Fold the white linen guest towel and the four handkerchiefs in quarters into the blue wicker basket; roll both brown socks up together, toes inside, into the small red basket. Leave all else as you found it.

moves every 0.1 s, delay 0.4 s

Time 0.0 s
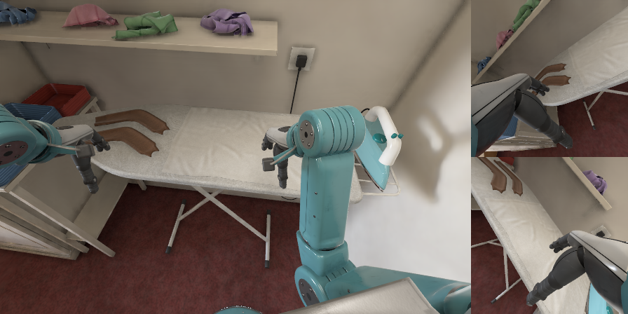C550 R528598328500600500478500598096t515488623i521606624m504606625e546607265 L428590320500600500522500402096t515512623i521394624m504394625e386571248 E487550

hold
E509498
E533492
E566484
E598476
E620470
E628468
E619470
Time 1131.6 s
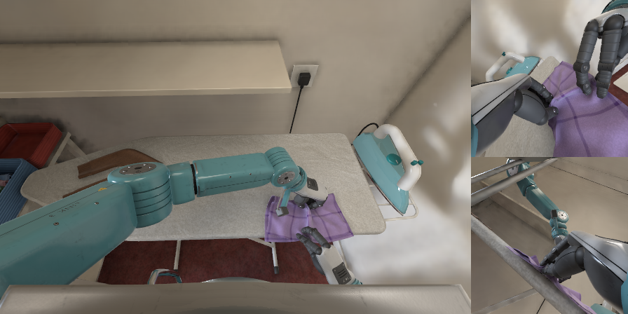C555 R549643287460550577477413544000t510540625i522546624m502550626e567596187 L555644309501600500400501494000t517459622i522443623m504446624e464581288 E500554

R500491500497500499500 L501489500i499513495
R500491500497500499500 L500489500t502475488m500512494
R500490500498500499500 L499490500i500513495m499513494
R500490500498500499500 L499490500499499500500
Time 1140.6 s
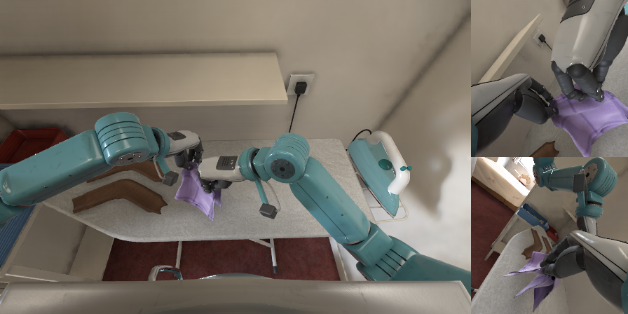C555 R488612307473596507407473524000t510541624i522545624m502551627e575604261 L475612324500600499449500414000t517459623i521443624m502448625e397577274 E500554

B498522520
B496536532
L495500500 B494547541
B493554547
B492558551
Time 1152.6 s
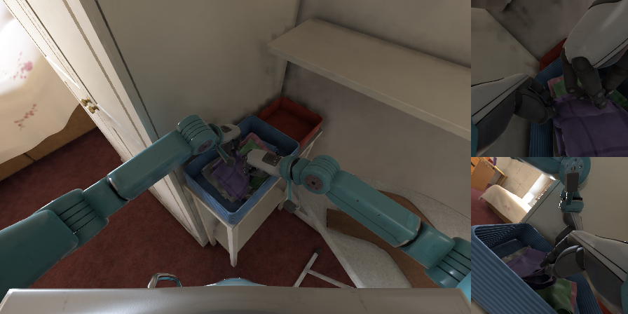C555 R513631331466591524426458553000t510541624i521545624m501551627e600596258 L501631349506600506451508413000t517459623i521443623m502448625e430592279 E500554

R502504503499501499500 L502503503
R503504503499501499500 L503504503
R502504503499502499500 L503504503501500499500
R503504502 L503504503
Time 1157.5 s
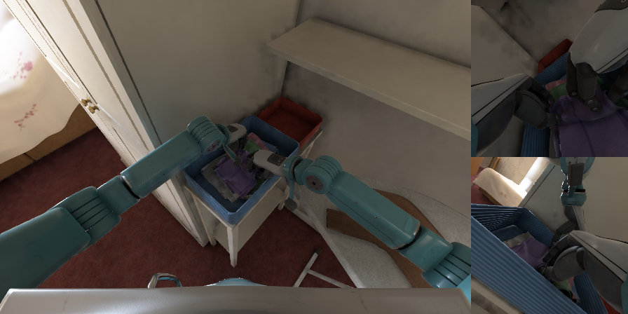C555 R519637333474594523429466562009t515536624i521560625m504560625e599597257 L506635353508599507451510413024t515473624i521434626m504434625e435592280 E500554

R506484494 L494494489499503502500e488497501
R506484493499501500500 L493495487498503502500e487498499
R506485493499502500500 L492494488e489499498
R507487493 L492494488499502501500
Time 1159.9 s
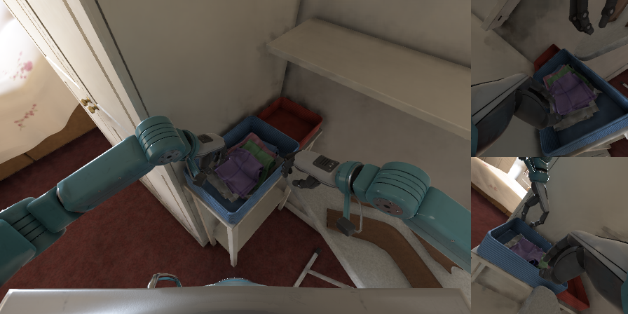C555 R539612314481595523438470572015t515532624i521562625m504562625e619586240 L489618327500600500441500419024t515472624i521434626m504434625e413589274 E500554

R510496498498499498500 L478491483499507500500
R511495497498499498500 L475489481499507500500
R512495497497499498500 L474489481500507500500
R512496497497499498500 L473490481500508500500
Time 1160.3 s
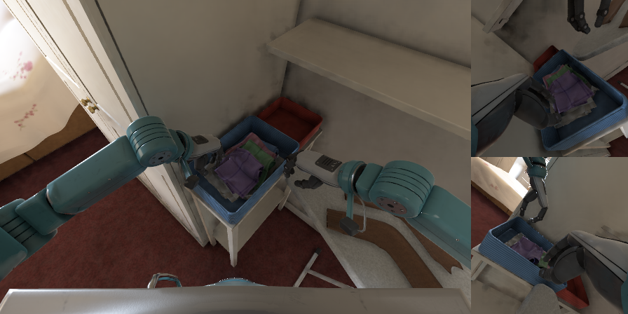C555 R540612313482596522437471572015t515532624i521562625m504562625e621584240 L487617325500600500439500421024t515472624i521434626m504434625e409588272 E500554

R512496498497499498500 L473489481499508500500
R512495497497499498500 L474489481499508501500
R513495497498499497500 L474489481500508501500
R512496497498499497500 L474489481500507500500
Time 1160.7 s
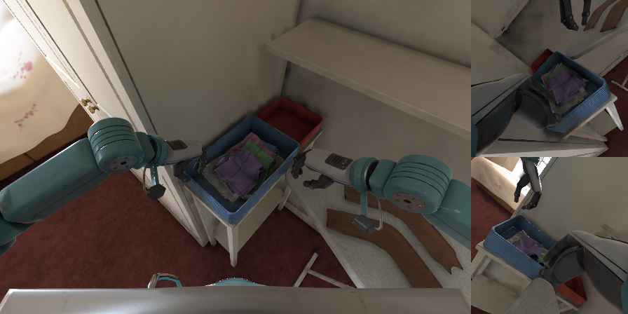C555 R545610312484597519435475572015t515532624i521562625m504562625e625579241 L477613318500600500432500427024t515472624i521434626m504434625e397583266 E500554

R511496498498499498500 L477491483499506500500
R509496498498499499500 L480492486499506500500
R507498499498499499500 L485494489500505500500
R505499499 L490496492500503500500
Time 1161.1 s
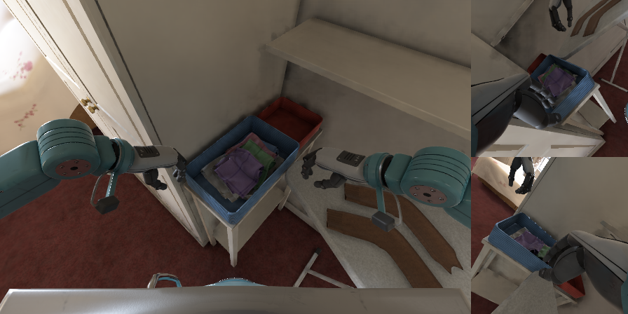C555 R551607310487598514433481572015t515532624i521562625m504562625e630572241 L464607308499600501423500437024t515472624i521434626m504434625e384573257 E500554

L494498496
R501500500
hold
hold
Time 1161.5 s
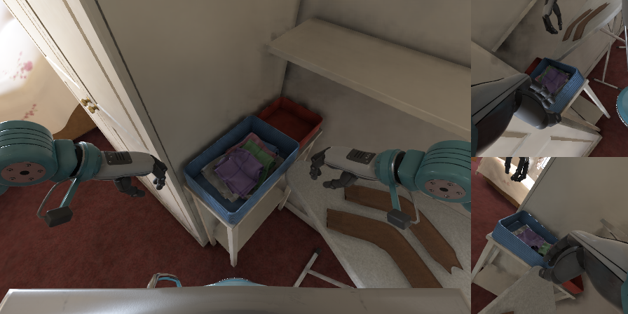C555 R555606309489599511432484571015t515532624i521562625m504562625e632567240 L455604302500600501417500444024t515472624i521434626m504434625e375561249 E500554

B500500499
B499498494
B499495484
B499492473
B498489462
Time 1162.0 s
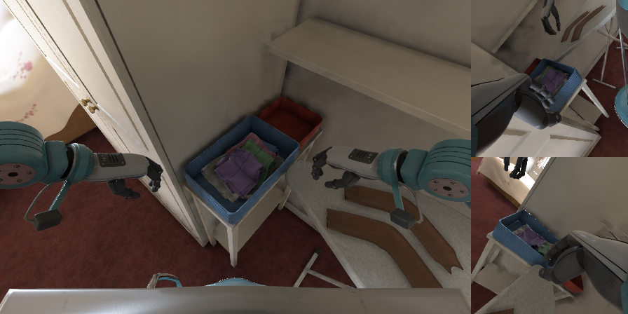C555 R556606309489599511432485571015t515532624i521562625m504562625e633566240 L454603301500600500417500444024t515472624i521434626m504434625e374559248 E500554

B497486452
B496483444
B495481437
B495480432
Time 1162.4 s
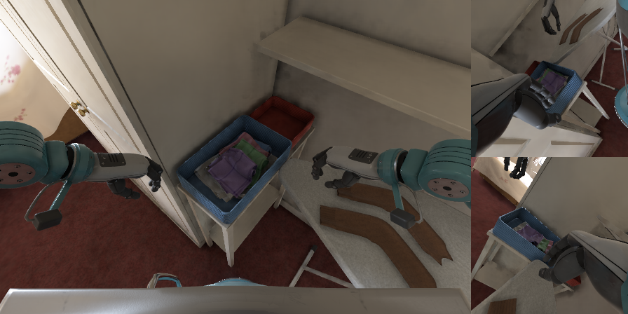C555 R556606309489599511432485571015t515532624i521562625m504562625e633566240 L454603301500600500417500444024t515472624i521434626m504434625e374559248 E500554

B495479428
B495478425
B495478424
B495478426
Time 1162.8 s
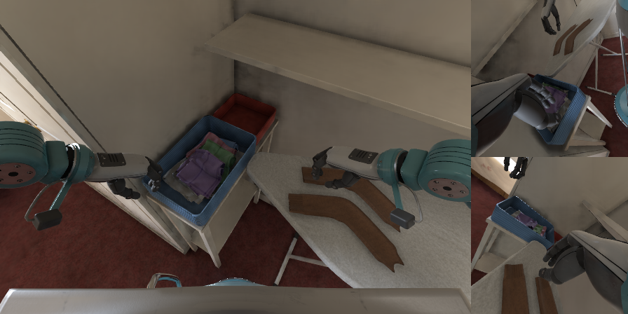C555 R556606309489599511432485571015t515532624i521562625m504562625e635565236 L454603301500600500417500444024t515472624i521434626m504434625e376559251 E500554

B495479429
B495481434
B496483440
B496485447
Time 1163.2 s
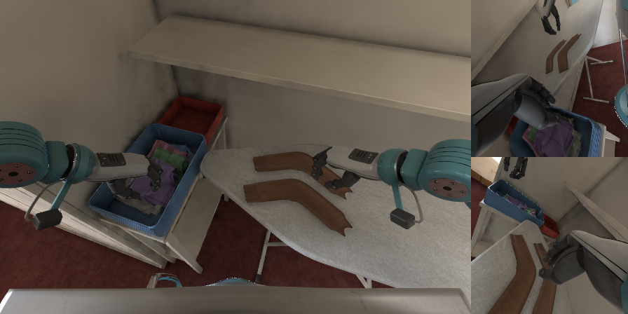C555 R556606309489599511432485571015t515532624i521562625m504562625e635565236 L454603301500600500417500444024t515472624i521434626m504434625e376559251 E500554

B497487456
B498490466
B499493477
B500496488
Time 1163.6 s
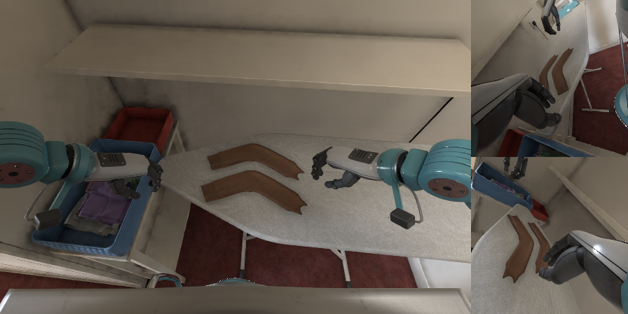C555 R556606309489599511432484571015t515532624i521562625m504562625e633565240 L454603301499600500417500444024t515472624i521434626m504434625e374559248 E500554

hold
hold
hold
hold
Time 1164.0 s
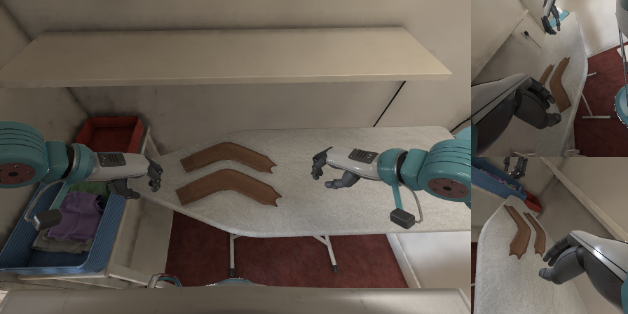C555 R556606309489599511432484571015t515532624i521562625m504562625e633565240 L454603301499600500417500444024t515472624i521434626m504434625e374559248 E500554

hold
hold
R500501500 L500501500
Re498497498 Le501497498
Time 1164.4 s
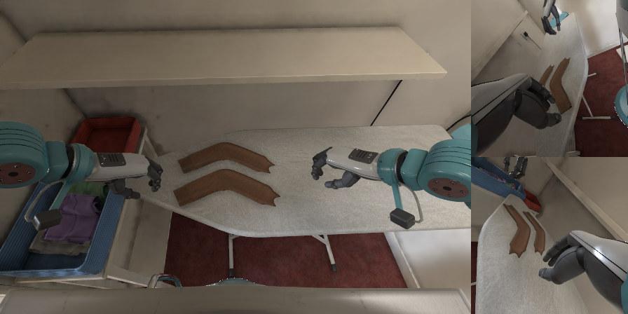C555 R556606309489599511432485571015t515532624i521562625m504562625e633566240 L454603301500600500417500444024t515472624i521434626m504434625e374559248 E500554

Re497495497 Le502493497
Re496493496 Le502491496
Re495493495 Le503491496
Re495491495 Le503490496
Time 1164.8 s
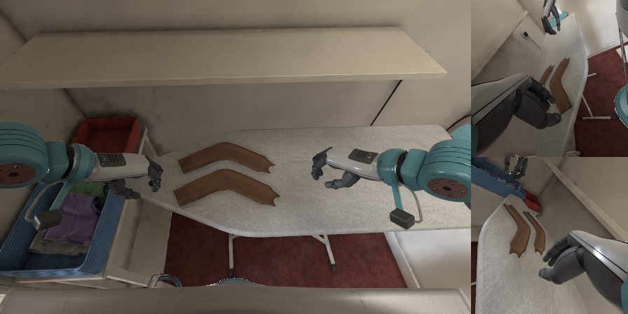C555 R556606309489599511432485571015t515532624i521562625m504562625e633566240 L454603301500600500417500444024t515472624i521434626m504434625e374559248 E500554

Re495491496 Le503490496
Re496491496 L500500500e503491496
R500500500e496492497 Le502492497
R500499500e497495498 L500499500e502493498
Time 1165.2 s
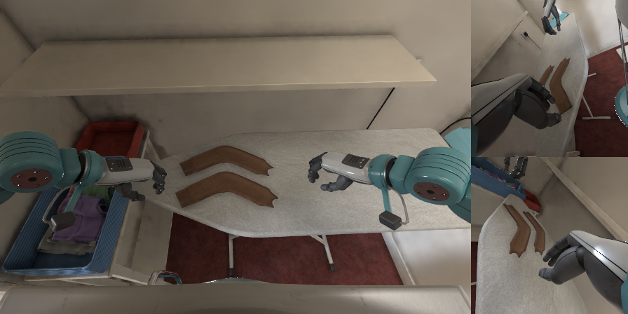C555 R556613311489599511432485571015t515532624i521562625m504562625e631570240 L454611303500600500417500444024t515472624i521434626m504434625e375563248 E500554

Re498497499 Le501496499
hold
L500500500
hold
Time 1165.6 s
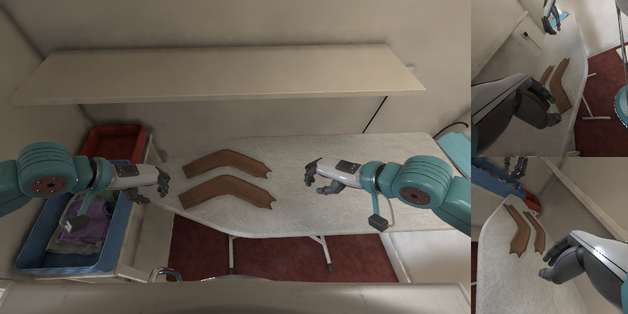C555 R556620312489599511432485571015t515532624i521562625m504562625e629573240 L454618304500600500417500444024t515472624i521434626m504434625e376566248 E500554

hold
R496501501500499500500t500495500i500505500m500505500 L502502502t500505500i500495500m500495500
R491504502499498499500t500489500i500511500m500511500 L504504504500501500500t500510500i500490500m500490500
R486507503499496498500t500486500i500513500m500513500 L507507506
R482509503499495498500 L510510508500502500500
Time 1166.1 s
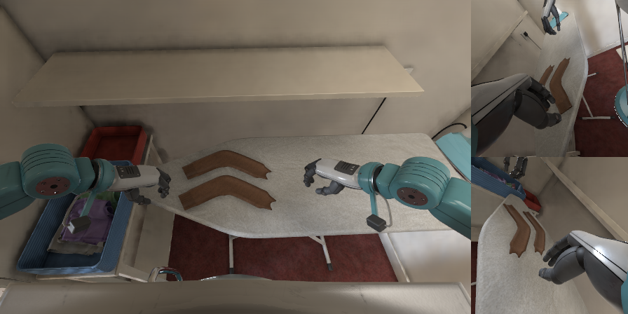C555 R556621312489599511432485571015t515532624i521562625m504562625e629573240 L454618304500600500417500444024t515472624i521434626m504434625e377566248 E500554

R478510504498494498500m500505500 L512513510500502500500
R476511505498493498500 L513514511500502500500
R474512505498493498500 L513514511500502500500
R474513505498493497500 L513514511500503500500
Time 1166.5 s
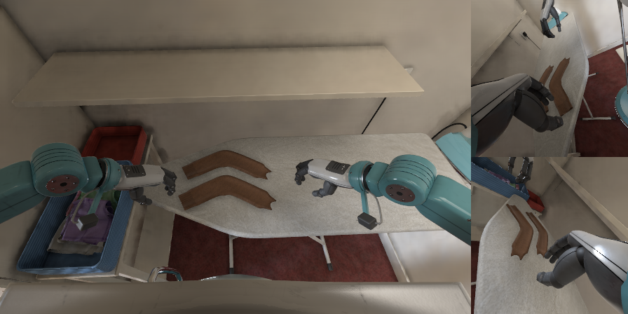C555 R552623313491599509428487569037t515521624i521573625m504573625e626577242 L456621306500600500416500445041t515481624i521425626m504425625e378568249 E500554

R474512505499493497500 L514514512
R474512505499493497500 L514514512501502500500
R475513505498493498500 L513514511501503500500
R475512505498493498500 L513514511
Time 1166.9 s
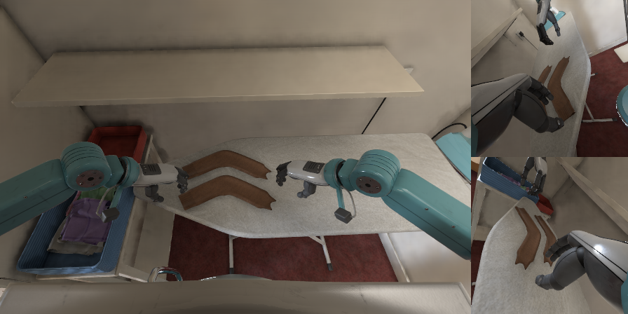C555 R541629315493600505421491561044t515517624i521576625m504576625e618585249 L462627311500600500414499448043t515482624i521424626m504424625e384576254 E500554

R477511504498493498500 L512513510500502499500
R480509503499494498500 L511511509
R485507503499496498500 L508508507500501500500
R490505502499497499500 L505506504
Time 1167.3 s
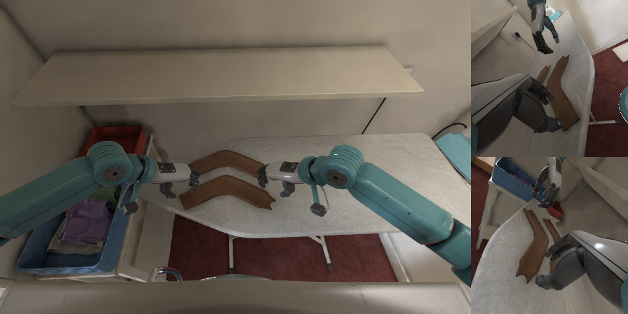C555 R530634317497600502415496553044t515517624i521576625m504576625e608591258 L467633316499600500412500452043t515482624i521424626m504424625e391582259 E500554

R495502501 L503503502500501500500
hold
hold
R500500500
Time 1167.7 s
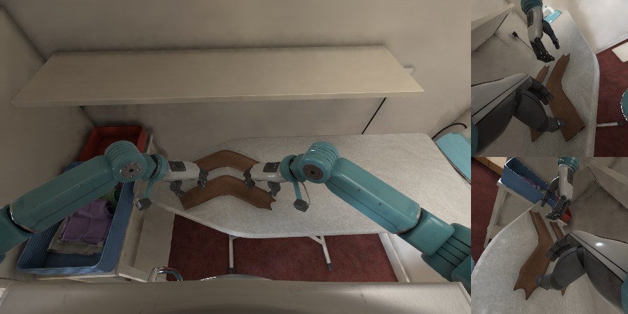C555 R522638319500600500411500546044t515517624i521576625m504576625e600593264 L472638319500600500411500454043t515482624i521424626m504424625e396585262 E500554

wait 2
R500504499 L500504499
R499509498 L501509498
R498511497 L502511497
R499511497 L502510497
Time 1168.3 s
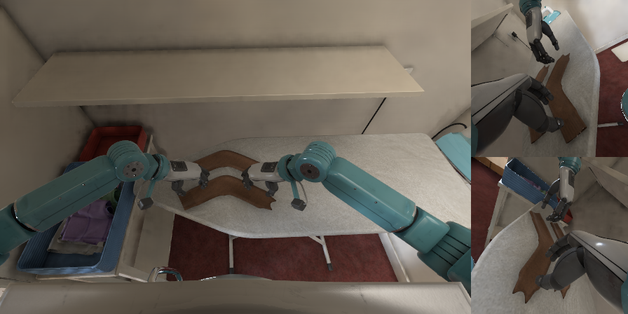C555 R521638319500600500411500545044t515517624i521576625m504576625e599594264 L472638320500600500411500454043t515482624i521424626m504424625e397586263 E500554

R499510497 L502510497
R499510497 L502510497
R499510497 L502511497
R498511497 L502511498
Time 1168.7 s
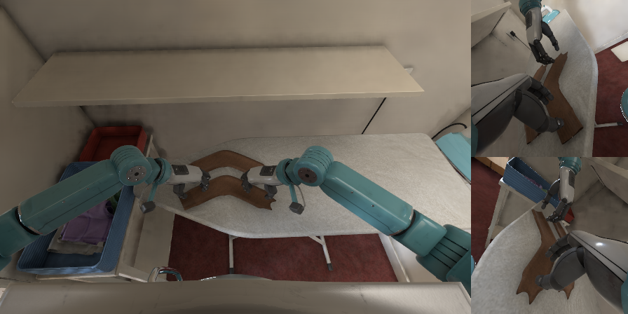C555 R521642318500600500411500545044t515517624i521576625m504576625e598595263 L473642319500600500411500454043t515482624i521424626m504424625e398587262 E500554

R498511498 L502510498
R499510498 L502509498
L501506498
R500502499
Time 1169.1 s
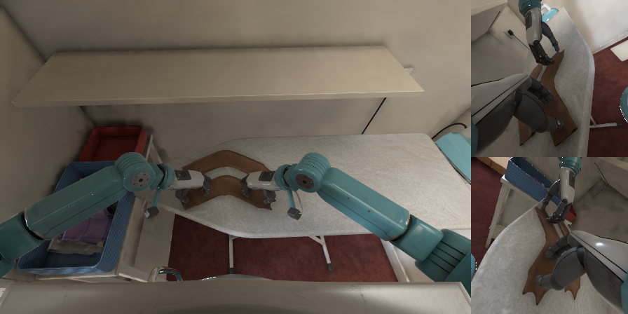C555 R520646317500600500411500545044t515517624i521576625m504576625e598596262 L474647317500600500411500454043t515482624i521424626m504424625e399588261 E500554

hold
hold
hold
R500502500 L500502500
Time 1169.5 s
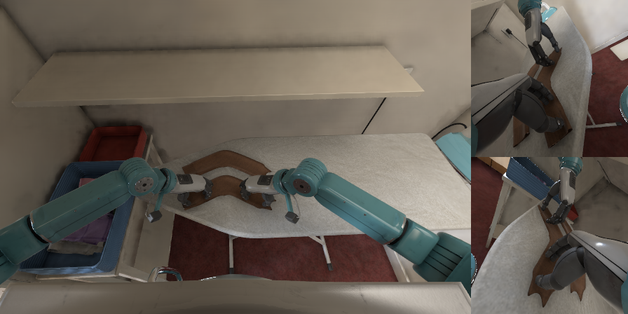C555 R520650316500600500411500545044t515517624i521576625m504576625e597597261 L474650317500600500411500454043t515482624i521424626m504424625e400590260 E500554

R500503500 L500504500
R500504500 L500504500
R500505500 L500504500
L500505500
Rt501501500i500501500
Lm501499501
